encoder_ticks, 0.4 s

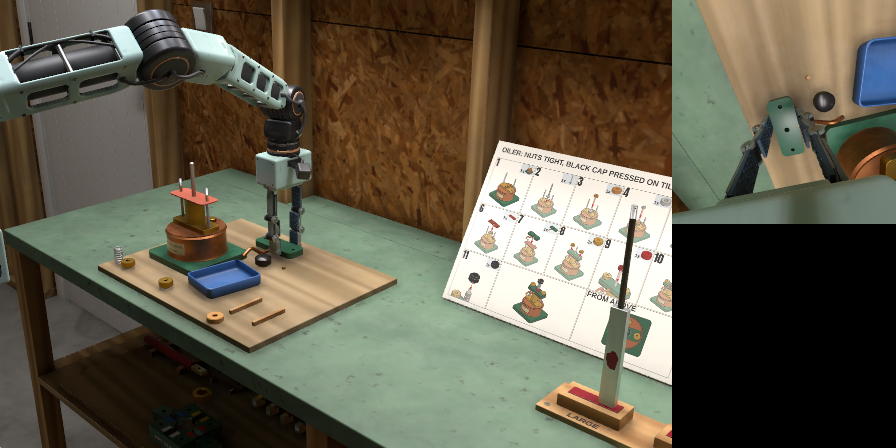R joints 18 77 41 54 -45 63 -72, 688 -10 41, -1 1 -100, -100 0 1, 41. Torso joints 427. Base. Camera -304 -1131 650, 66 66 -36, 70 -71 0
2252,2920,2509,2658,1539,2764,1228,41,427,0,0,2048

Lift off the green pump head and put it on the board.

2251,2925,2507,2657,1539,2759,1228,32,428,0,0,2048
